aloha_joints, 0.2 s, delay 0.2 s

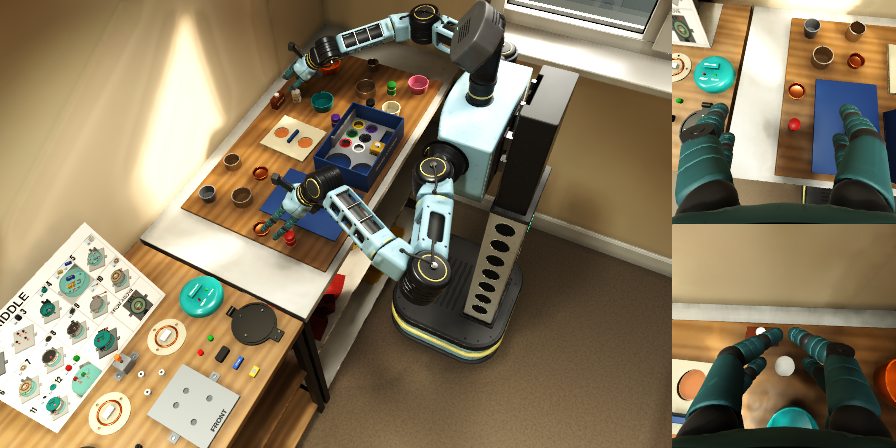R joints 89 25 -95 69 -124 53 -35, 725 -131 110, 70 3 -71, 5 -100 0, 4, tips 19 -9 131, 19 12 132, -19 29 131, -19 -29 131. L joints 86 115 -69 136 -94 67 -60, 403 417 211, 61 5 -79, 9 -100 0, 112, tips 19 66 131, 19 -66 131, -19 -66 131, -19 66 131. Torso joints 617. Base. Camera -178 1031 1316, 32 -47 -82, -88 -47 -7
[1.501, 1.999, -1.200, 2.375, -1.645, 1.177, -1.042, 1.00, 0.019, 0.066, 0.131, 0.019, -0.066, 0.131, -0.019, -0.066, 0.131, -0.019, 0.066, 0.131, 1.552, 0.444, -1.664, 1.207, -2.169, 0.924, -0.612, 0.04, 0.019, -0.009, 0.131, 0.019, 0.012, 0.132, -0.019, 0.029, 0.131, -0.019, -0.029, 0.131, 0.617, 0.000, 0.000, 0.000]

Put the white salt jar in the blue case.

[1.501, 1.998, -1.199, 2.375, -1.645, 1.177, -1.042, 1.00, 0.019, 0.066, 0.131, 0.019, -0.066, 0.131, -0.019, -0.066, 0.131, -0.019, 0.066, 0.131, 1.519, 0.443, -1.681, 1.206, -2.217, 0.888, -0.574, 0.00, 0.019, -0.008, 0.132, 0.019, 0.008, 0.131, -0.019, 0.029, 0.131, -0.019, -0.028, 0.131, 0.617, 0.000, 0.000, 0.000]
